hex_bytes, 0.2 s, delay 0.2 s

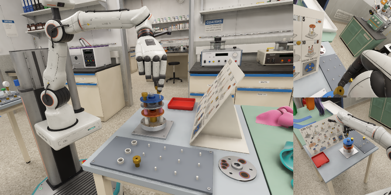R 33 176 638, 0 100 -1, 19 -1 -98, 8, tips 22 45 176, 22 84 178, 10 63 89, -14 60 80, -31 59 72. Base. Camera 373, -2 33 94, 100 7 0

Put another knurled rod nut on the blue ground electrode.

8067FB7FD800800800FFF800800800800800800800800800800800800800800800800800800
